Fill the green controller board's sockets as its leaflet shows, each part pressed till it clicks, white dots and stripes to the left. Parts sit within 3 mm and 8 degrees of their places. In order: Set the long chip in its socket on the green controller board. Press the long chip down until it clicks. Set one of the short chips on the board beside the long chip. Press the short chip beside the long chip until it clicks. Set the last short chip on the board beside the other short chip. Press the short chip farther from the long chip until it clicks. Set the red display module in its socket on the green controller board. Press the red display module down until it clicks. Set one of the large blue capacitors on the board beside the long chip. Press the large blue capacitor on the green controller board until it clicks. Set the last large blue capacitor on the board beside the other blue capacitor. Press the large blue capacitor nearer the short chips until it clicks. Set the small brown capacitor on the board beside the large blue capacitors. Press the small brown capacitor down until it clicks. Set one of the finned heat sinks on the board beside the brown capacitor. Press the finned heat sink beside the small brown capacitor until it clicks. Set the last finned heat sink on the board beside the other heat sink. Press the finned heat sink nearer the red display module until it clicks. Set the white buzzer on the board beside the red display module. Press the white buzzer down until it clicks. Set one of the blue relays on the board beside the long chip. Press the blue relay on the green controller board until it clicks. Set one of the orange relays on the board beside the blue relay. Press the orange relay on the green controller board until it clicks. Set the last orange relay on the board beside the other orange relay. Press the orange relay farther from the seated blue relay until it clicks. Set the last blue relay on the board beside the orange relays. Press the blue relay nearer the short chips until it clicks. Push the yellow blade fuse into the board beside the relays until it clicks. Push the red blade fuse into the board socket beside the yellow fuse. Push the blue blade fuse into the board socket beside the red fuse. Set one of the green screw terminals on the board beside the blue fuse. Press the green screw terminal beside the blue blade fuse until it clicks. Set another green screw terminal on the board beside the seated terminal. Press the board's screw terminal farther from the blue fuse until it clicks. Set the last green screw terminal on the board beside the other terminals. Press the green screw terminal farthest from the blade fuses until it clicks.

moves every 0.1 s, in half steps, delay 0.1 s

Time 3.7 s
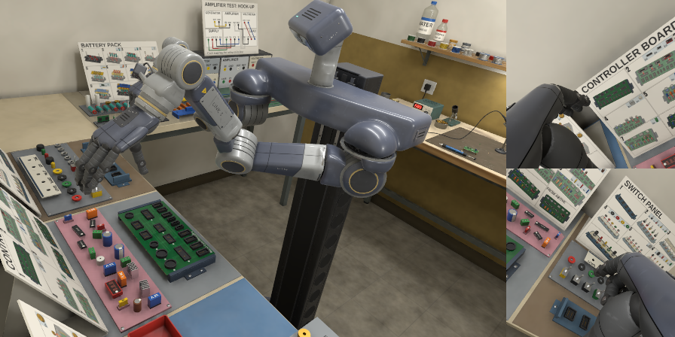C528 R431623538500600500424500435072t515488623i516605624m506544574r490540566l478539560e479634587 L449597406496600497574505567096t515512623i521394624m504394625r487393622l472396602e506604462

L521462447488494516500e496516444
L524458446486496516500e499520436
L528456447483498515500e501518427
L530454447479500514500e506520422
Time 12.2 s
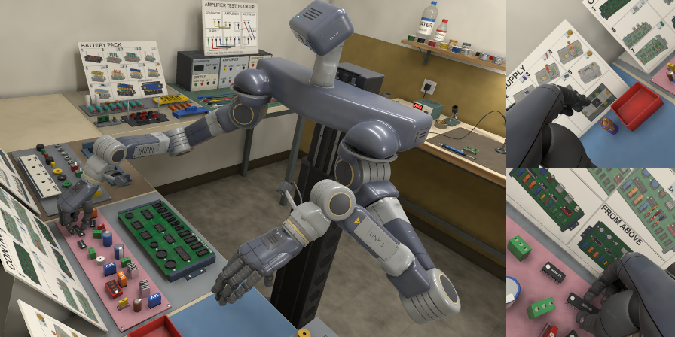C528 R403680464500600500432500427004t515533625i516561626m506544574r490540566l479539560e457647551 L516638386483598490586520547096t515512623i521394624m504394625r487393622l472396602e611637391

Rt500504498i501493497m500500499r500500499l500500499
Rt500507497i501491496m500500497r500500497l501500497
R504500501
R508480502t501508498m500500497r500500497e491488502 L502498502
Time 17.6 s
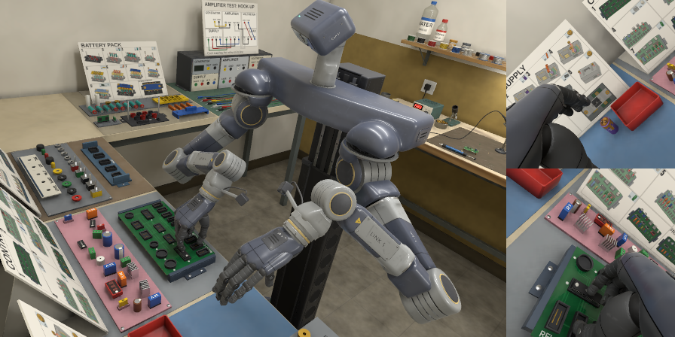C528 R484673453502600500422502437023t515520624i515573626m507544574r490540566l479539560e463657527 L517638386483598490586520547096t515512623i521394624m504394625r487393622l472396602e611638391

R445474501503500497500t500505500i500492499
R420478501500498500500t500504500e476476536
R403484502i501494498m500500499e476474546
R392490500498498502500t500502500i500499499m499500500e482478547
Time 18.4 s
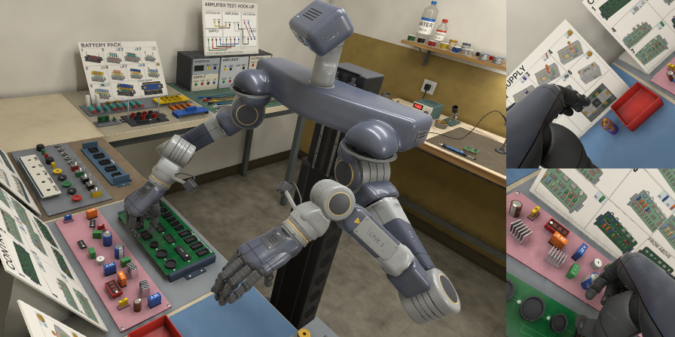C528 R449668452503600503424504435012t515527624i515565625m506544574r490540566l479539560e456649538 L516638386483598490586520547096t515512623i521394624m504394625r487393622l472396602e611637391

R392500500497498503500e487480514
R394502498e486480507
R402506498497498503500e487482501
R420510499
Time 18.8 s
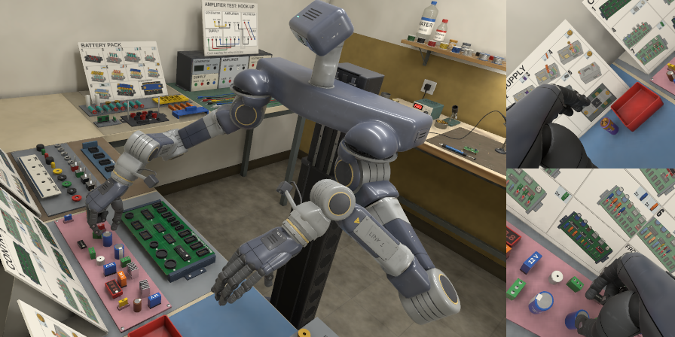C528 R425668451501600501425502434012t515527624i515565625m506544574r490540566l479539560e452645541 L516638386483598490586520547096t515512623i521394624m504394625r487393622l472396602e611637391

R443510500
R471506500498500502500
R492502500
hold
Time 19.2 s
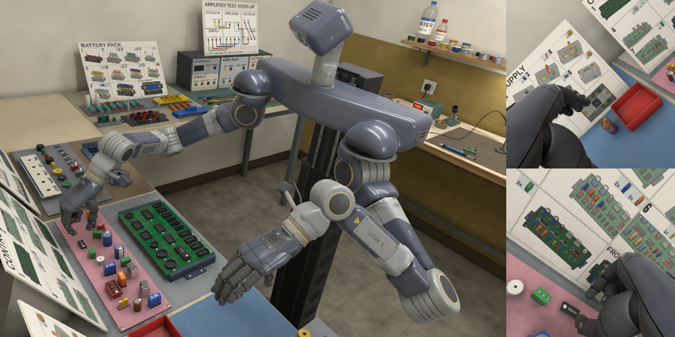C528 R411670451500600501425501434012t515528624i515565625m506544574r490540566l479539560e451643540 L516638386483598490586520547096t515512623i521394624m504394625r487393622l472396602e611637391

hold
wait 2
R504500501
hold
hold
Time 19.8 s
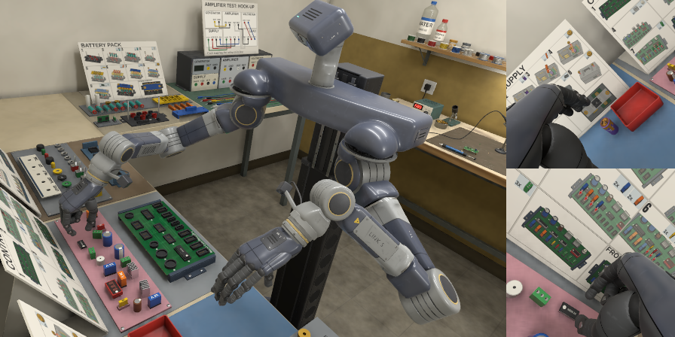C528 R411670451500600500425500434012t515528624i515565625m506544574r490540566l479539560e451643541 L516638386483598490586520547096t515512623i521394624m504394625r487393622l472396602e611637391

R502498500
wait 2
R502510500
R502522500
R502530500
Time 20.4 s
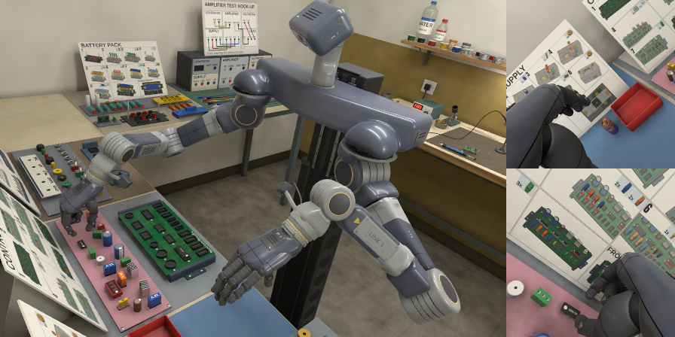C528 R411671450500600500425500434012t515528624i515565625m506544574r490540566l479539560e451644540 L516638386483598490586520547096t515512623i521394624m504394625r487393622l472396602e611637391

R502534500500502500500
R500532500
R500526502t500504500i500498501
R502518502t500505500i500497501
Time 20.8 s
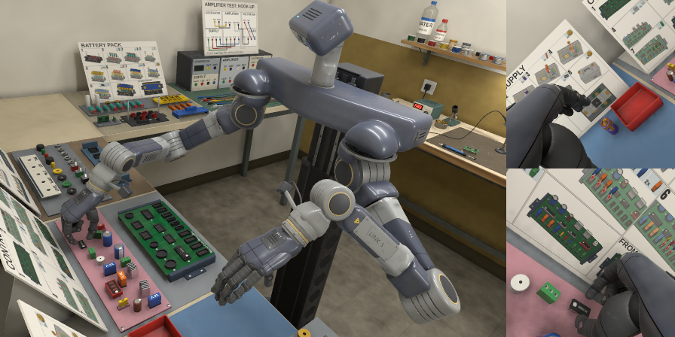C528 R411677450500600500425500434012t515527624i515565625m506544574r490540566l479539560e454647540 L516638386483598490586520547096t515512623i521394624m504394625r487393622l472396602e611637391

R502510502i500496500e500498502
R502504502t500504500i500494500
R502502502t500504500i501494500
Rt500504500i501494500
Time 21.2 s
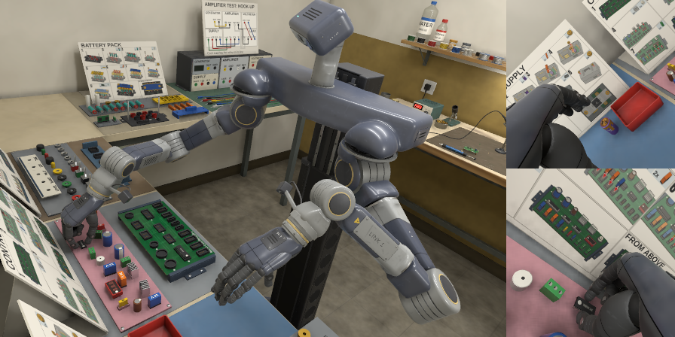C528 R411680450500600500425500434006t515532624i515563626m506544574r490540566l479539560e454647541 L516638386483598490586520547096t515512623i521394624m504394625r487393622l472396602e611637391

Rt500501500i501496499
Rt500505498i501492497m500500499r500500499l500500499
R503500503t500507497i501490496m501500497r500500497l500500497
R507480504t501508497i501491497l501500497
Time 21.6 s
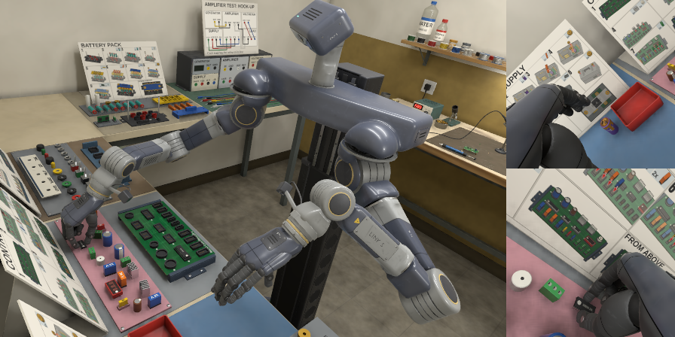C528 R411680450500600500425499434003t515533625i516560626m506544574r490540566l479539560e454647541 L516638386483598490586520547096t515512623i521394624m504394625r487393622l472396602e611637391

R516458503t501509498i501492498m500500497r500500497
R537444508t501508498m500500497r500500497l501501497
R563442513t501508498m500500497
R584450518502500498500m500500497r500500497e500498510
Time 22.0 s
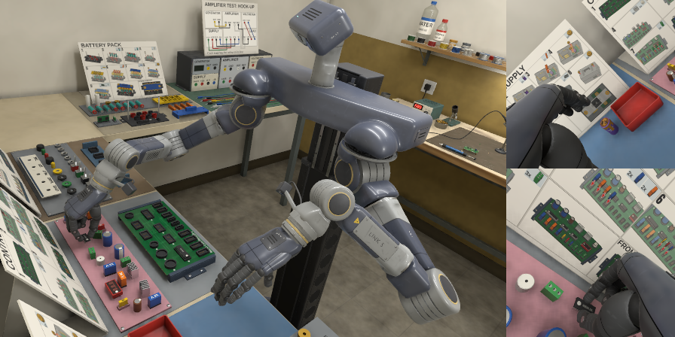C528 R415673451500600500425500434003t515534624i516559626m506544571r490540562l479539556e454646541 L516638386483598490586519547096t515512623i521394624m504394625r487393622l472396602e611637391

R600464521m500500497r500501497l500501498e503502507
R606478522e511512506
R608488523m500500497e516518501
R610498523503502497500e517522495
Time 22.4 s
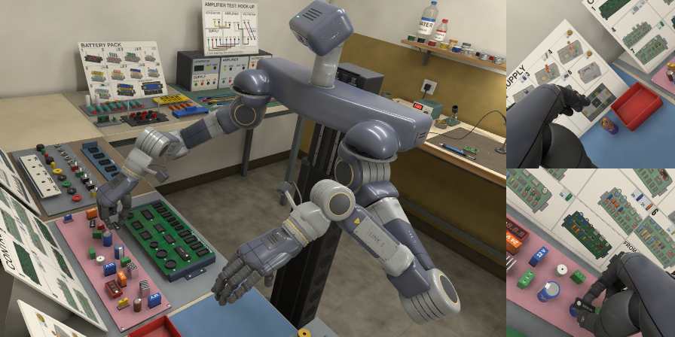C528 R435665455500600500425500434003t515534624i516559626m506544567r490541559l479540553e455647544 L516638386483598490586520547096t515512623i521394624m504394625r487393622l472396602e611637391

R608508523m500500498r500501499l500501499e520524494
R600522521e525528497
R588532519e529530500
R560536515
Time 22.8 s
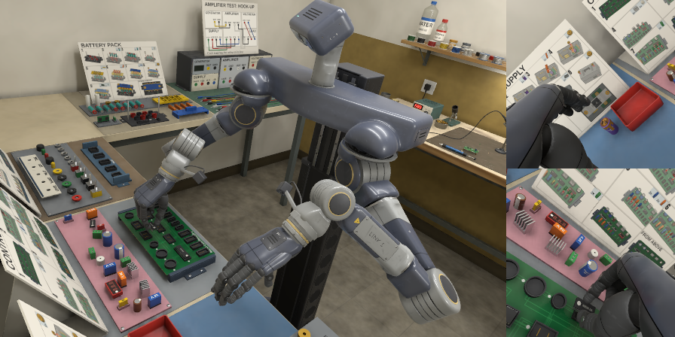C528 R458667460501600501424502435003t515534624i516559626m507544565r490541558l478541552e460653543 L516638386483598490586520547096t515512623i521394624m504394625r487393622l472396602e611637391

R535536509
R516524503
hold
hold
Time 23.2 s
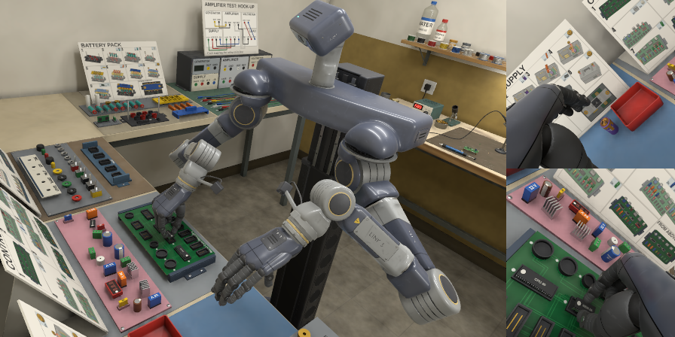C528 R467673462501600501424502435003t515534624i516559626m507544565r490542558l478542552e465657545 L516638386483598490586520547096t515512623i521394624m504394625r487393622l472396602e611637391

hold
hold
hold
R499500504
hold
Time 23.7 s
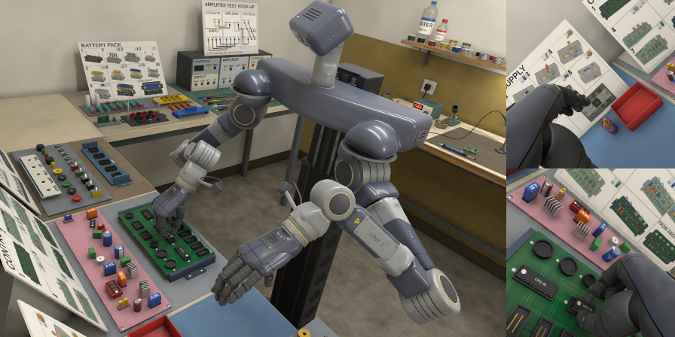C528 R467674462502600502424502435003t515534624i516559626m507544565r490542558l478542552e465657545 L516638386483598490586520547096t515512623i521394624m504394625r487393622l472396602e611637391

Rt502508498r499501499
hold
hold
R502502502500504500500
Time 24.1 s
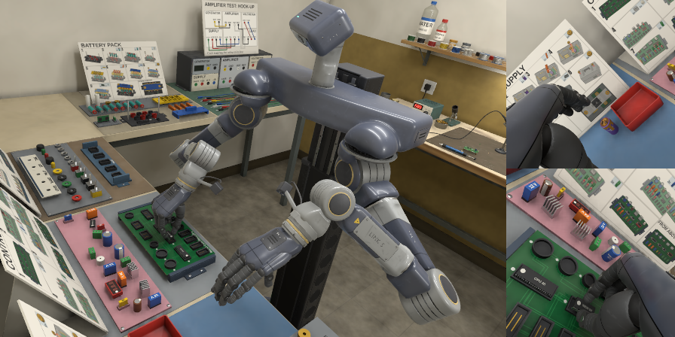C528 R467674462502600502424502435003t516534624i516558626m507544565r490542557l478542552e465657546 L516638386483598490586520547096t515512623i521394624m504394625r487393622l472396602e611637391

R502506500500506498500t501506498i501494498
R502508500t500502500i500498500
R502506502t500499500i500501500
Rt500498500i500502500
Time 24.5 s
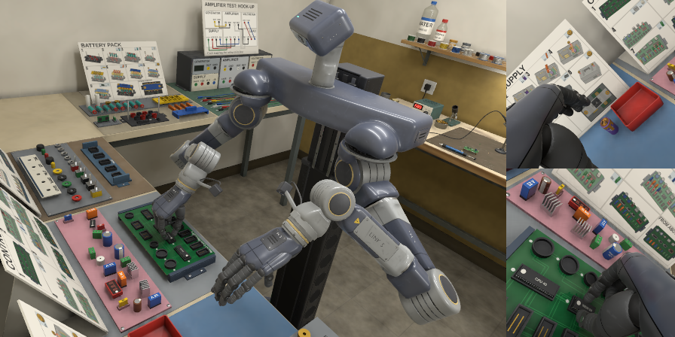C528 R467675462503600502422503437004t516533625i516559626m507544565r490542557l478542552e466658545 L516638386483598490586520547096t515512623i521394624m504394625r487393622l472396602e611637391

Rt500497500i500503500
Rt500496500i499504500
Rt500495500i499507499m500499503r500500503l500499502
R502498502m500498504r500499504l501497503
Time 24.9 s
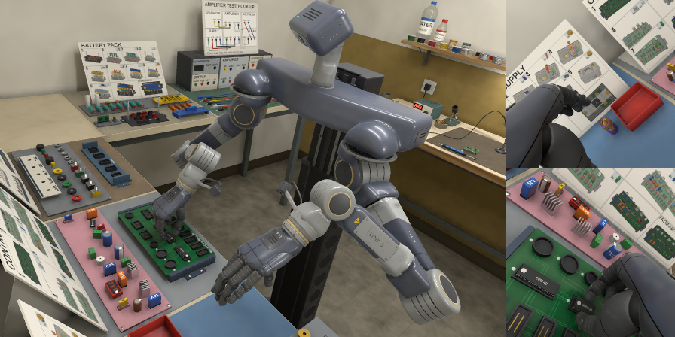C528 R467675462503600502422503437008t516530625i515562626m507544565r490542557l478542552e466658546 L516638386483598490586520547096t515512623i521394624m504394625r487393622l472396602e611637391

R502496502t500499500i500502500m500500507l500499503
R502486502t499493500i500507500m500500505r501497504
R503478503m500501504r500498504l500500502
R512482511t500494500
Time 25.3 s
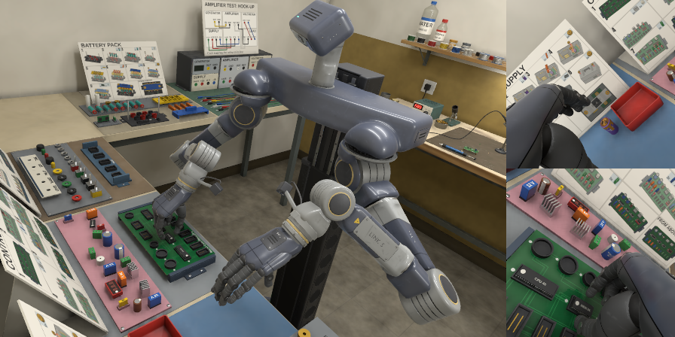C528 R467673462503600502422503437017t515525625i515570626m507543572r490540562l478540555e466658545 L516638386483598490586520547096t515512623i521394624m504394625r487393622l472396602e611637391

R519492516500500498500m500500502r500500502l500500502
R522500521503500497500l500500502
R522506521r500501501
R515514515502500498500r500501501
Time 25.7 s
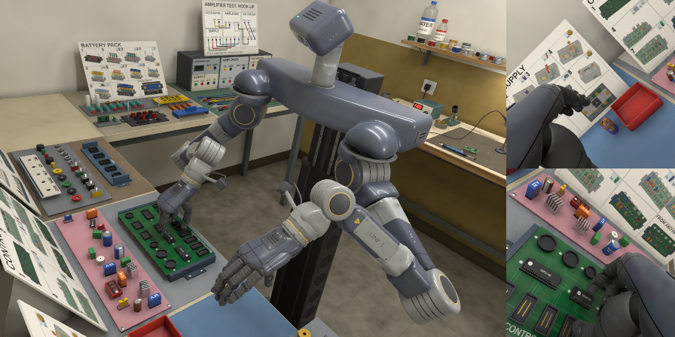C528 R471672465504600503423505437023t515521625i515573625m507543574r490539565l478540558e466658545 L516638386483598490586520547096t515512623i521394624m504394625r487393622l472396602e611637391

R507518508l501500501e503498513
R502522502e503496515
R500530502
R501534504i500500501l500499501
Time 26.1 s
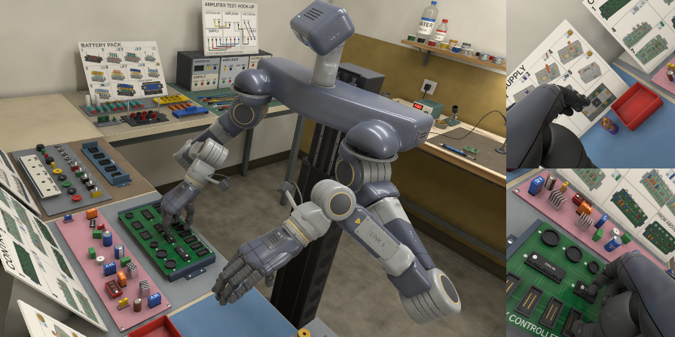C528 R472674466503600501422503437022t515521625i515572624m507543574r490540566l479540559e468658548 L516638386483598490586520547096t515512623i521394624m504394625r487393622l472396602e611637391

R503538507
R503538507i500502502
R503538507
Ri500503503
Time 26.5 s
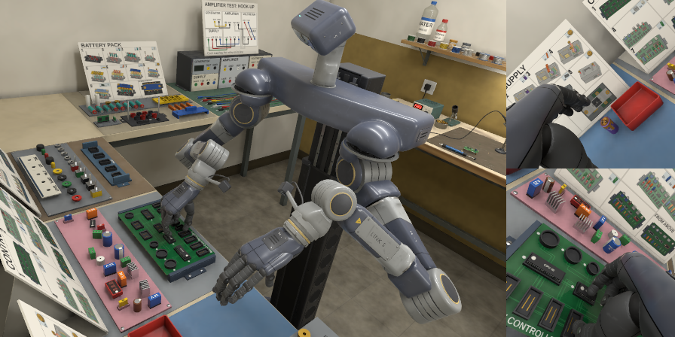C528 R471674466501600499422500437022t515521625i515571624m507543574r490540566l479539560e469658550 L517638386483598490586520547096t515512623i521394624m504394625r487393622l472396602e611637391

Ri500504503
R505534507i500505503
R505514505
R499490504t500505500i500499502
R474478505508504493500t500506500i500494500
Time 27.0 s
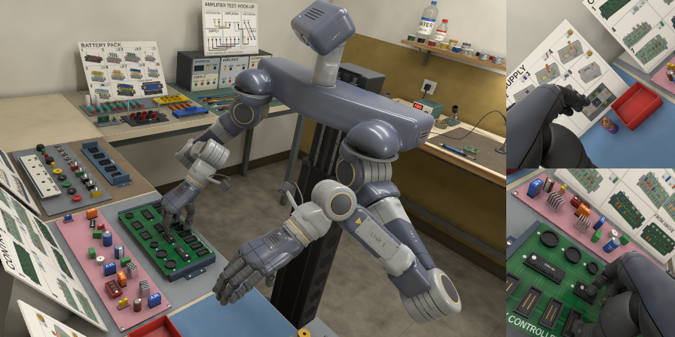C528 R472673466502600500422501437023t515521625i515573626m507543574r490540566l479539560e468658549 L517638386483598490586520547096t515512623i521394624m504394625r487393622l472396602e611638391

R445472509502510498500t500506500i500492499
R420478512500514500500t500502499i500493498
R401484514500518502500t500506499i501491498m500500498r500500498l500501498e485480521
R390490516497518503500t500501500i500499500m499500500r500500501l501500500e485478521
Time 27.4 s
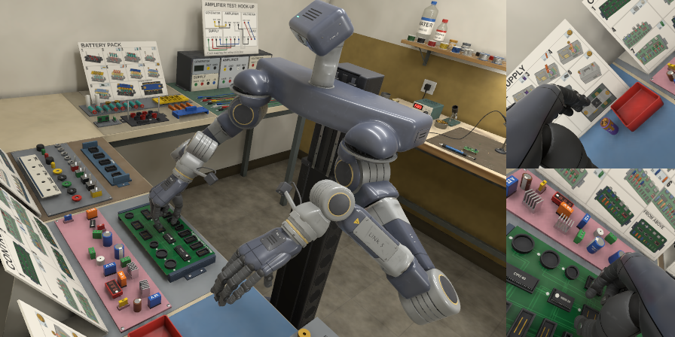C528 R461669468504600503419505442013t515526624i515566626m507543574r490540566l479539560e466657548 L516638386483598490586520547096t515512623i521394624m504394625r487393622l472396602e611637391

R386492515497518503500i500502500r500500501e486480519
R386496515497520503500i499504501r500500501l500500501e485482511
R389498513499520504500e485482505
R393502514499518504500e484482501
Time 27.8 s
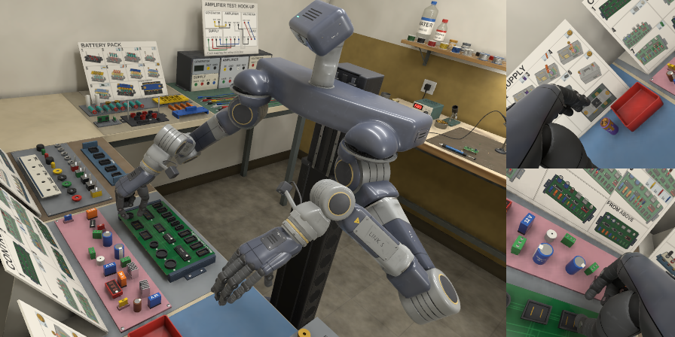C528 R436667470503600501411503454011t515528624i515565625m506543574r490540566l479539560e462652552 L516638386483598490586520547096t515512623i521394624m504394625r487393622l472396602e611637391

R399504513497516503500e484482499
R416508511497514503500e488488498
R439512508499512504500e491494494
R469508504
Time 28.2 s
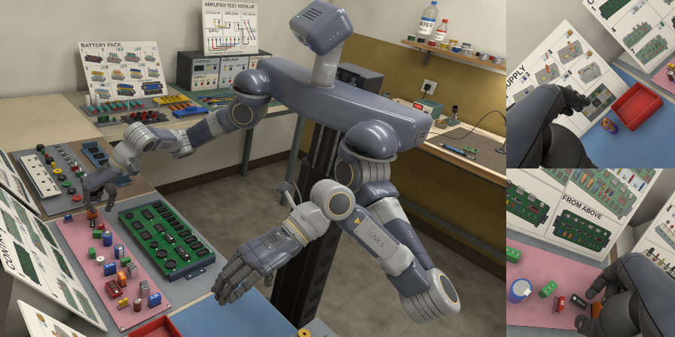C528 R414669473501600500406501466012t515528624i515566626m506543574r490540566l478539560e459649551 L516638386483598490586520547096t515512623i521394624m504394625r487393622l472396602e611637391

hold
hold
hold
hold
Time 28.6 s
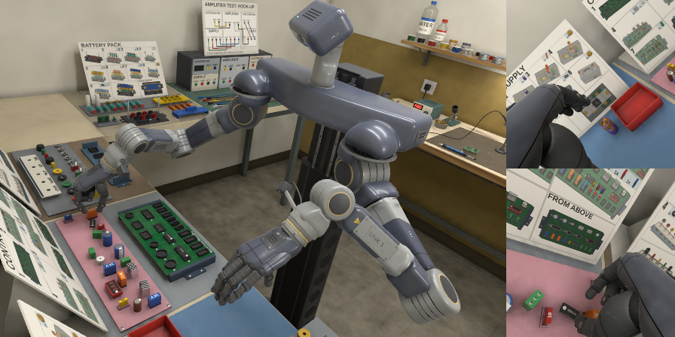C528 R410670473500600500405500468012t515528624i515566626m506543574r490540566l478539560e458648551 L516638386483598490586520547096t515512623i521394624m504394625r487393622l472396602e611637391

hold
R502500500
hold
R504500501
hold
R502500500
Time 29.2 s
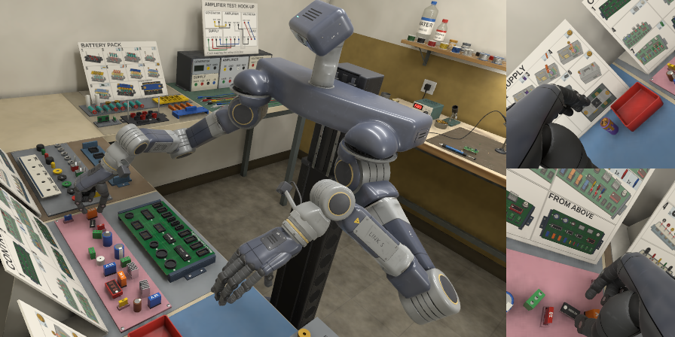C528 R410670473500600500405500468012t515528624i515566626m506543574r490540566l478539560e458649551 L516638386483598490586520547096t515512623i521394624m504394625r487393622l472396602e611637391

hold
R500504500
R500514502
R502526502
R502534502
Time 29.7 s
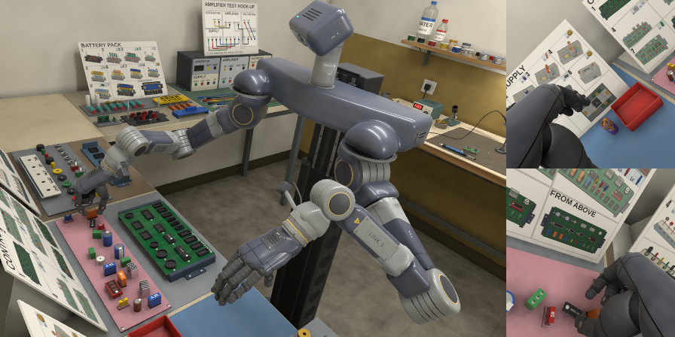C528 R410672473500600500405500468012t515528624i515566626m506543574r490540566l478539560e459649551 L516638386483598490586520547096t515512623i521394624m504394625r487393622l472396602e611637391

R502534500
R502530500
R502524500t500506500i501494500
R500514502
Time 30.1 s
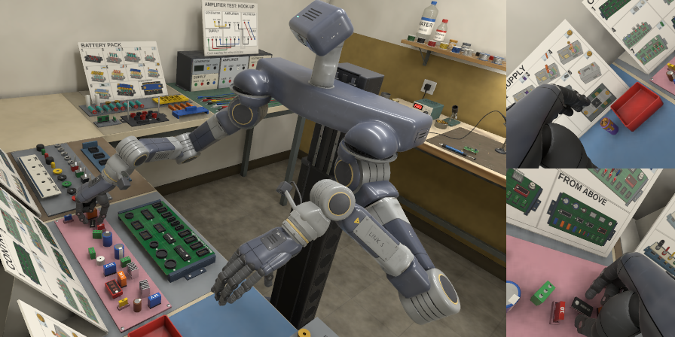C528 R410679473500600500405500468012t515528624i515566626m506543574r490540566l478539560e463653551 L516638386483598490586520547096t515512623i521394624m504394625r487393622l472396602e611637391

R502506502i501494500
Rt499505500i500493500
hold
Rt500501500i500496499
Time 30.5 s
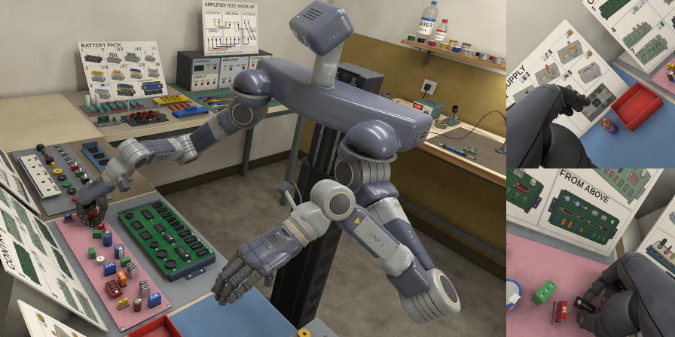C528 R410680473500600500405499468004t515534625i516561627m506543574r490540566l478539560e464654551 L516638386483598490586520547096t515512623i521394624m504394625r487393622l472396602e611637391

R502504502t501505498i501492497r500500499l501500499
Rt502508497i502490496m501500497r500500497l501500497
R506492501e491490502
R512470501500498500500t501509497r500500497
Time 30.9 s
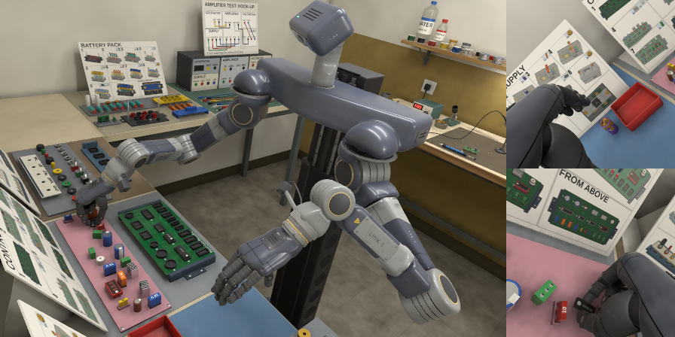C528 R410680473500600500405500468003t515533624i516558626m506543573r490540564l479539558e464654551 L516638386483598490586520547096t515512623i521394624m504394625r487393622l472396602e611637391

R530452502500492500500t500509498i501492498m500500497r500500497l500500498
R557448500500486498500m500500497l500500498
R582454501500482498500m500500497r500500497l500501498
R598466500502478498500t501509498m500500497r500500497l501501498e510504512
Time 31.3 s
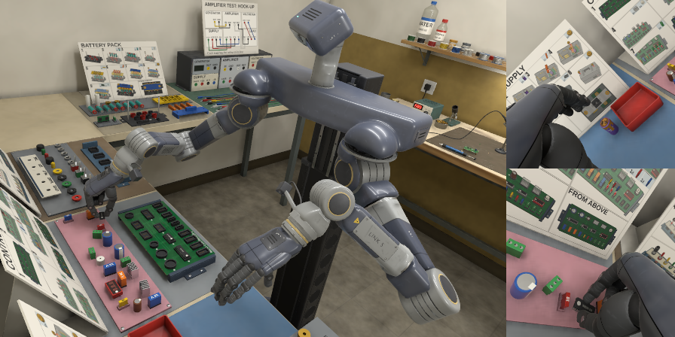C528 R417672473500600500407500463002t515534624i516558626m507544569r490540561l479539556e462651553 L516638386483598490586519547096t515512623i521394624m504394625r487393622l472396602e611637391

R608480500502476498500e514508511
R611490499500474498500m500500497r500501498l500501498e520514510
R606502500501474496500e525518509
R600516501503476497500e529520508
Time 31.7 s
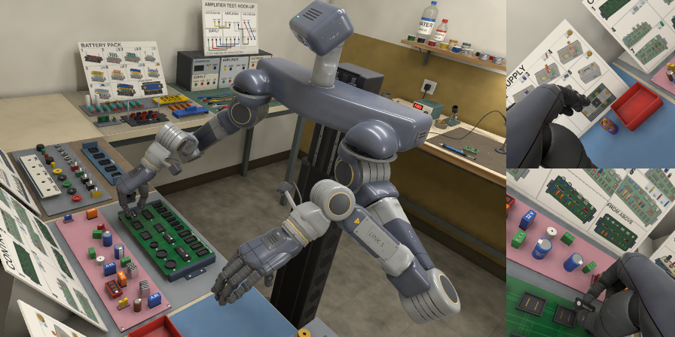C528 R442667473501600501416501445002t515534625i516559626m507544566r490541558l479541553e466654555 L516638386483598490586520547096t515512623i521394624m504394625r487393622l472396602e611637391

R582526501500482498500m500501499r499501499e534518511
R553530499500488498500
R529526500500492498500
hold
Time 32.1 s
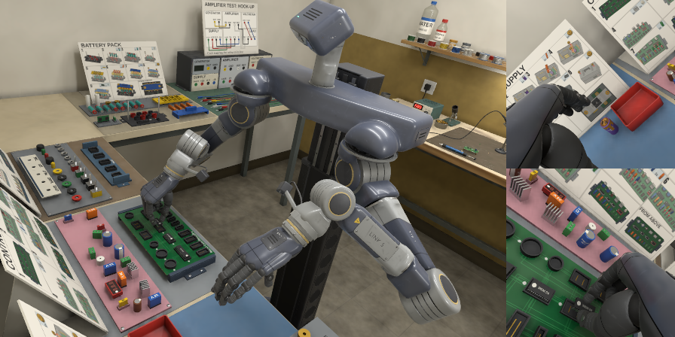C528 R457673472502600502424502436003t515534625i516559626m507545564r490541557l478541552e472657558 L516638386483598490586520547096t515512623i521394624m504394625r487393622l472396602e611637391

R504502501500500500500
hold
hold
R502502502500502498500
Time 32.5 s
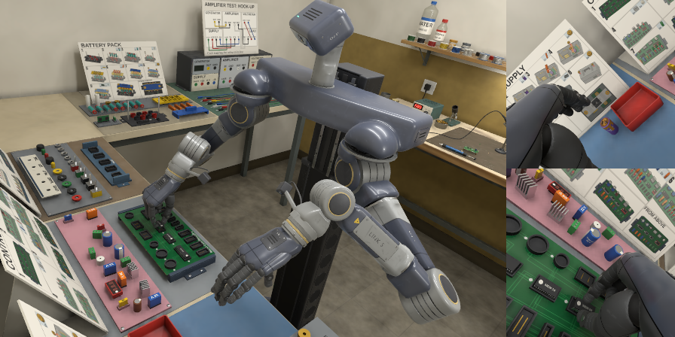C528 R458674472502600502424503435003t515534625i516559626m507545564r490542557l478541552e474658558 L516638386483598490586520547096t515512623i521394624m504394625r487393622l472396602e611637391

R502506502501504496500t501506498i501493498r500501500
R500508500t500502499i500498499r500501500
R500508500500502500500t500499500i500501500r500499500
Rt500498500i500502500r500499500
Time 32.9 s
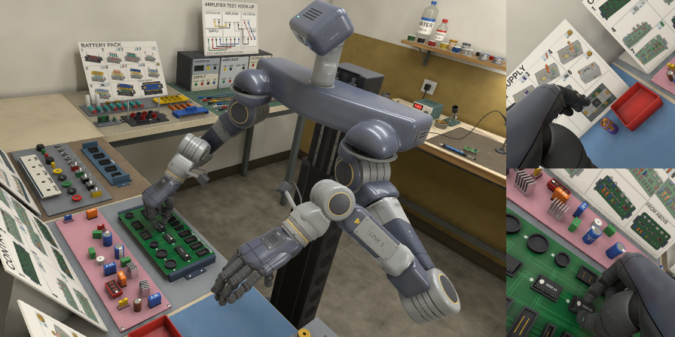C528 R458675472504600502423504436003t515533625i516559626m507545564r490542557l478541552e474659558 L516638386483598490586520547096t515512623i521394624m504394625r487393622l472396602e611637391

Rt500497500i500503500
Rt500496500i499504500
R502498502t500494500i499508499m500500502r500500502l500498502
Rt500496500i499506499m500497504r500499506l501498503
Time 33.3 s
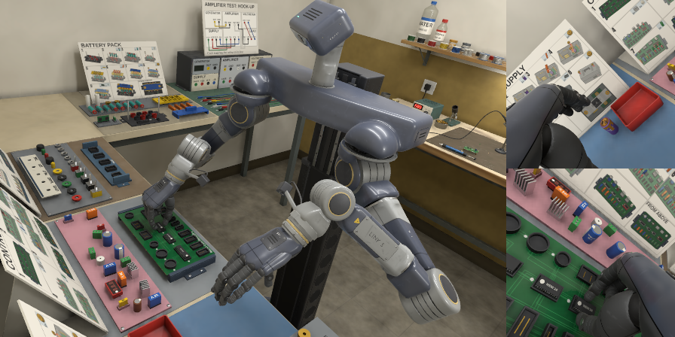C528 R458675472503600502423504437009t514530625i515563626m507545564r490541558l478541552e475659558 L516638386483598490586520547096t515512623i521394624m504394625r487393622l472396602e611637391

R503496503t501499500i500502500m500497505l500499506
R503486503t500494500i500506500m500498505
R503476503m500500503r500500502
R510480510503500497500t500494500m500500502r500500502
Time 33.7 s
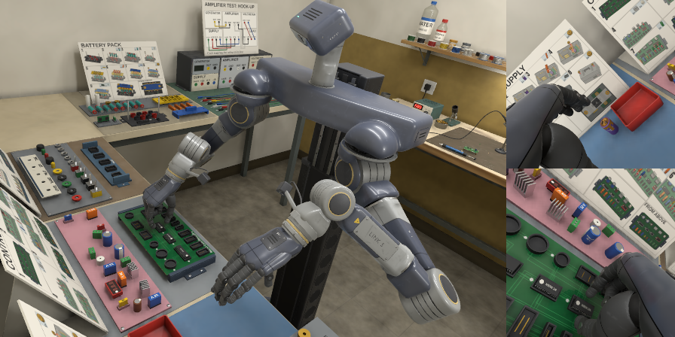C528 R458673473503600502422504437016t515525625i515570626m507542570r490540563l478539558e474659558 L516638386483598490586520547096t515512623i521394624m504394625r487393622l472396602e611637391

R519490518506500493500m499502503r500500502l501500501
R522500521508500493500m499502503r500500502
R521506519506500493500
R514512513
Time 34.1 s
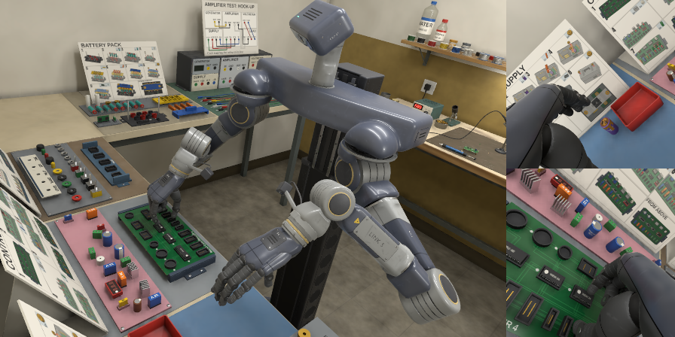C528 R462672476507600506423510437023t515521625i515573625m506543573r490540566l479539559e473658557 L516638386483598490586520547096t515512623i521394624m504394625r487393622l472396602e611637391

R505518505m500500501
R500522502
R499530504
R501534504505500497500
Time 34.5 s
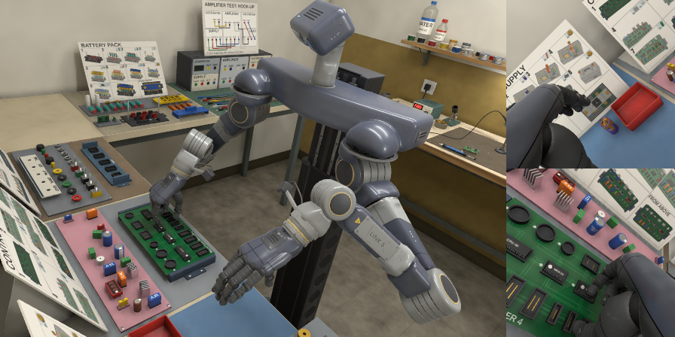C528 R463673477507600505423509437022t515521625i515572625m506543574r490540566l479539559e476659559 L516638386483598490586520547096t515512623i521394624m504394625r487393622l472396602e611637391

R503538507
R503538507i500504502
Ri500505503
Ri500506504
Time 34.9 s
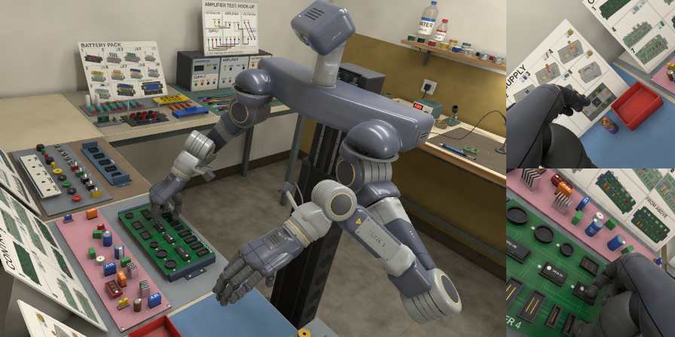C528 R462674476505600503422506437021t515521625i515569623m506543574r490540566l479539559e477659560 L517638386483598490586520547096t515512623i521394624m504394625r487393622l472396602e611637391

Ri500507504
R505532507i499508504
R507514506i499509503
R504492501t500502500i499504502
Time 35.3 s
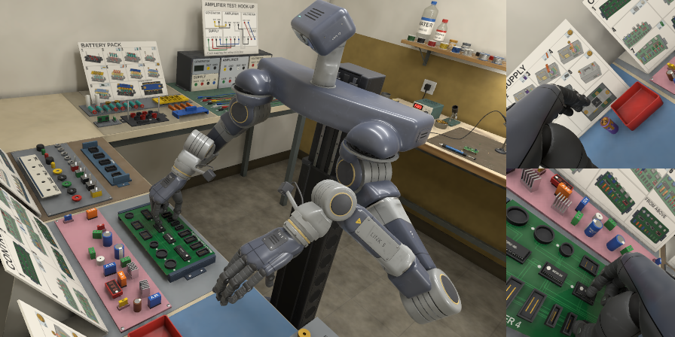C528 R462673476505600503422506437021t515521625i515569625m506543574r490540566l479539559e477659560 L517638386483598490586520547096t515512623i521394624m504394625r487393622l472396602e611638391

R493482474t500504500i500499500e450492448
R483476443502498498500i500497499e435482429
R479478414499498504500e432476414
R475482397497500505500i500498499e438472407
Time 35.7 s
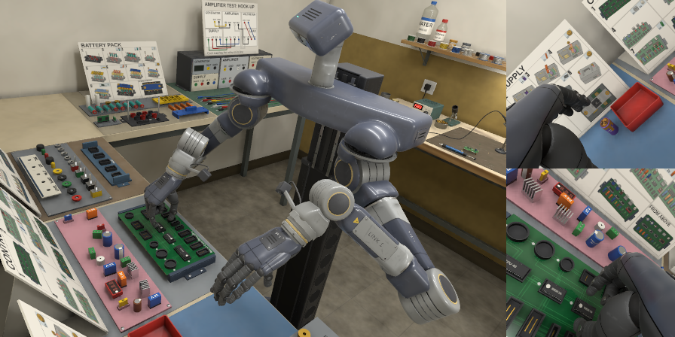C528 R460669468508599507423510437019t515524625i515571626m506543574r490540566l479539559e468658550 L516638386483598490586519547096t515512623i521394624m504394625r487393622l472396602e611637391

R471488387495500505500i500498499e448468407
R469494385495498505500e457466411
R467498385495498505500e467466415
R467498387492500507500e479468418
